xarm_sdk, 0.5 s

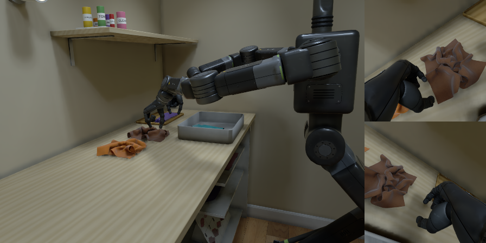R 665 -221 903, 1 10 -99, 100 -4 0, 20, tips 15 23 124, 15 71 126, 6 43 74, -10 40 66, -21 39 59. L 671 -16 878, -1 -11 -99, -100 -4 1, 23, tips 15 -20 124, 15 -73 125, 6 -44 74, -10 -40 66, -22 -39 60. Base. Camera 77 1053 1191, 38 -89 -24, -92 -39 -2
right.set_servo_cartesian([664.5, -221.4, 903.1, 179.9, -5.9, 88.0])
right.set_gripper_position(175)
right.move_thumb(15.2, 22.7, 124.0)
right.move_index(15.1, 71.5, 125.6)
right.move_middle(6.2, 43.5, 74.2)
right.move_ring(-9.8, 39.9, 66.2)
right.move_little(-20.9, 39.3, 59.2)
left.set_servo_cartesian([671.2, -16.1, 877.6, 179.3, -6.2, -87.6])
left.set_gripper_position(205)
left.move_thumb(14.8, -20.2, 124.0)
left.move_index(14.8, -73.2, 125.2)
left.move_middle(6.4, -43.6, 74.0)
left.move_ring(-9.8, -40.2, 66.2)
left.move_little(-21.5, -39.4, 59.7)
base.move(0.0, 0.0, 0.0)

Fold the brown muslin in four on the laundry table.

right.set_servo_cartesian([664.1, -221.7, 903.5, 179.9, -5.8, 88.1])
right.set_gripper_position(173)
right.move_thumb(15.2, 23.2, 123.9)
right.move_index(15.3, 71.3, 125.3)
right.move_middle(6.1, 44.0, 74.2)
right.move_ring(-9.9, 40.5, 66.2)
right.move_little(-21.5, 39.3, 59.1)
left.set_servo_cartesian([671.3, -16.2, 856.3, 179.5, -6.1, -87.7])
left.set_gripper_position(208)
left.move_thumb(14.9, -20.8, 124.1)
left.move_index(14.8, -73.7, 125.2)
left.move_middle(5.6, -43.6, 74.2)
left.move_ring(-9.9, -39.9, 66.3)
left.move_little(-21.4, -39.4, 59.8)
